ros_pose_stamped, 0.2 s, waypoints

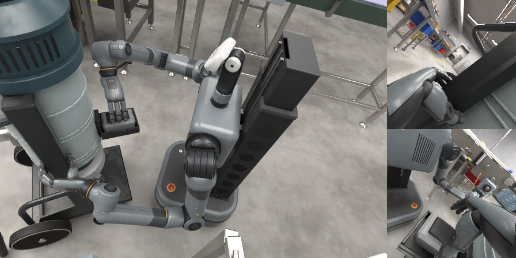R 430 21 684, 0 3 -100, -53 84 3, 96, tips 17 -13 122, 29 106 123, 6 107 125, -18 107 121. L 553 288 639, 69 -73 1, -73 -69 -1, 67, tips 17 -4 124, 27 -87 125, 6 -87 125, -16 -88 121. Camera 137 597 1416, -2 -61 -79, -97 -18 17
right_pose: {position: {x: 0.4299, y: 0.0212, z: 0.6842}, orientation: {x: -0.278, y: 0.960, z: 0.014, w: 0.005}}
right_gripper: {position: 0.0960}
right_thumb: {thumb_x: 0.0171, thumb_y: -0.0131, thumb_z: 0.1217}
right_index: {index_x: 0.0291, index_y: 0.1059, index_z: 0.1232}
right_middle: {middle_x: 0.0056, middle_y: 0.1072, middle_z: 0.1246}
right_ring: {ring_x: -0.0179, ring_y: 0.1066, ring_z: 0.1213}
left_pose: {position: {x: 0.5528, y: 0.2879, z: 0.6394}, orientation: {x: 0.646, y: -0.280, z: 0.653, w: 0.279}}
left_gripper: {position: 0.0667}
left_thumb: {thumb_x: 0.0171, thumb_y: -0.0040, thumb_z: 0.1239}
left_index: {index_x: 0.0272, index_y: -0.0871, index_z: 0.1245}
left_middle: {middle_x: 0.0056, middle_y: -0.0873, middle_z: 0.1248}
left_ring: {ring_x: -0.0163, ring_y: -0.0880, ring_z: 0.1210}

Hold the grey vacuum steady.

right_pose: {position: {x: 0.4099, y: 0.0077, z: 0.6916}, orientation: {x: -0.278, y: 0.960, z: 0.014, w: 0.004}}
right_thumb: {thumb_x: 0.0170, thumb_y: -0.0130, thumb_z: 0.1217}
right_index: {index_x: 0.0289, index_y: 0.1060, index_z: 0.1232}
right_middle: {middle_x: 0.0056, middle_y: 0.1069, middle_z: 0.1246}
right_ring: {ring_x: -0.0180, ring_y: 0.1073, ring_z: 0.1213}
left_pose: {position: {x: 0.5526, y: 0.2874, z: 0.6395}, orientation: {x: 0.647, y: -0.279, z: 0.653, w: 0.278}}
left_gripper: {position: 0.0682}
left_thumb: {thumb_x: 0.0172, thumb_y: -0.0040, thumb_z: 0.1238}
left_index: {index_x: 0.0272, index_y: -0.0878, index_z: 0.1245}
left_middle: {middle_x: 0.0056, middle_y: -0.0880, middle_z: 0.1246}
left_ring: {ring_x: -0.0162, ring_y: -0.0887, ring_z: 0.1211}
